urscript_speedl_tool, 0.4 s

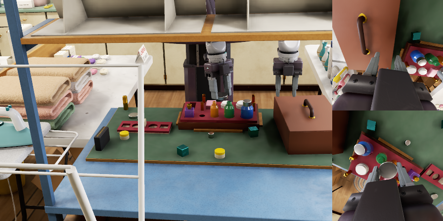R 170 609 1504, 8 99 -15, -85 -1 -52, 51. L 392 592 1444, 0 100 1, -99 0 17, 45. Base. Camera 750, -2 40 91, 100 6 0

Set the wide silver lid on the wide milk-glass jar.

speedl(in_tool([-0.024, -0.212, 0.054, 0.04, 0.02, -0.31]), a=5) # right
rq_move(139) # right
speedl(in_tool([0.000, 0.000, 0.000, 0.00, 0.00, 0.00]), a=5) # left
rq_move(133) # left
set_base([0.000, 0.000, 0.000])
